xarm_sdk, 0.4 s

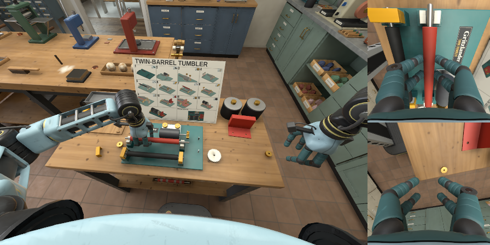R 326 -341 175, 0 0 -100, 98 -21 0, 35, tips 19 -26 131, 19 26 131, -19 26 131, -19 -26 131. L 390 188 70, 1 -2 -100, 100 0 1, 16, tips 18 17 130, 19 -15 131, -19 -16 131, -19 16 131. Base. Camera 125 5 582, 58 5 -81, 8 -100 0
right.set_servo_cartesian([325.8, -341.5, 175.2, 180.0, -0.1, 77.7])
right.set_gripper_position(266)
right.move_thumb(18.6, -25.5, 130.6)
right.move_index(18.6, 25.7, 131.0)
right.move_middle(-18.6, 25.7, 131.4)
right.move_ring(-18.6, -26.0, 131.4)
left.set_servo_cartesian([390.3, 188.3, 70.3, 179.5, 1.0, 89.9])
left.set_gripper_position(119)
left.move_thumb(18.4, 16.6, 130.4)
left.move_index(18.6, -15.4, 130.7)
left.move_middle(-18.6, -15.6, 131.1)
left.move_ring(-18.6, 16.4, 130.7)
base.move(0.0, 0.0, 0.0)

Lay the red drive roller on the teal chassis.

right.set_servo_cartesian([325.8, -341.5, 175.1, 179.9, -0.1, 77.7])
right.set_gripper_position(265)
right.move_thumb(18.5, -25.5, 130.6)
right.move_index(18.6, 25.6, 131.0)
right.move_middle(-18.6, 25.5, 131.4)
right.move_ring(-18.6, -26.1, 131.3)
left.set_servo_cartesian([390.5, 187.8, 63.9, 179.5, 1.1, 90.0])
left.set_gripper_position(5)
left.move_thumb(18.4, 1.9, 124.7)
left.move_index(18.6, 8.0, 119.1)
left.move_middle(-18.6, 9.0, 118.9)
left.move_ring(-18.6, -6.8, 120.5)
